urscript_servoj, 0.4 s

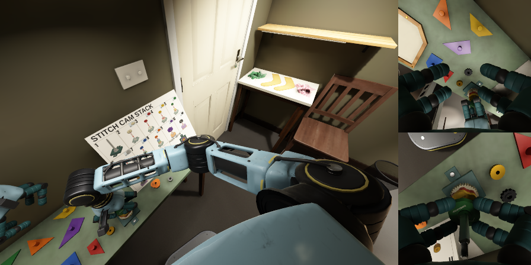R joints 62 -9 -84 76 61 -93 4, 372 137 62, 0 0 -100, 20 98 0, 19, tips 19 -18 107, 19 17 107, -19 17 108, -19 -18 108. L joints 118 69 -123 111 -83 80 6, 441 321 174, 0 0 -100, 85 -53 0, 36, tips 19 26 111, 19 -26 110, -19 -26 110, -19 26 111. Torso joints 732. Base. Camera 122 -39 612, 58 -35 -74, -52 -85 0
servoj([1.0862, -0.1624, -1.4578, 1.3260, 1.0571, -1.6236, 0.0724]) # right
rq_move(212) # right
set_thumb([0.019, -0.018, 0.107]) # right
set_index([0.019, 0.017, 0.107]) # right
set_middle([-0.019, 0.017, 0.108]) # right
set_ring([-0.019, -0.018, 0.108]) # right
servoj([2.0620, 1.2025, -2.1525, 1.9307, -1.4537, 1.3963, 0.1059]) # left
rq_move(173) # left
set_thumb([0.019, 0.026, 0.111]) # left
set_index([0.019, -0.026, 0.110]) # left
set_middle([-0.019, -0.026, 0.110]) # left
set_ring([-0.019, 0.026, 0.111]) # left
set_torso([0.732])
set_base([0.000, 0.000, 0.0000])

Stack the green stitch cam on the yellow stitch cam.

servoj([1.0697, -0.1653, -1.4741, 1.3054, 1.0440, -1.6011, 0.0563]) # right
rq_move(245) # right
set_thumb([0.019, -0.010, 0.102]) # right
set_index([0.019, 0.003, 0.098]) # right
set_middle([-0.019, 0.003, 0.098]) # right
set_ring([-0.019, -0.003, 0.098]) # right
rq_move(174) # left
set_thumb([0.019, 0.026, 0.110]) # left
set_index([0.019, -0.025, 0.110]) # left
set_middle([-0.019, -0.025, 0.110]) # left
set_base([0.000, 0.000, -0.0004])
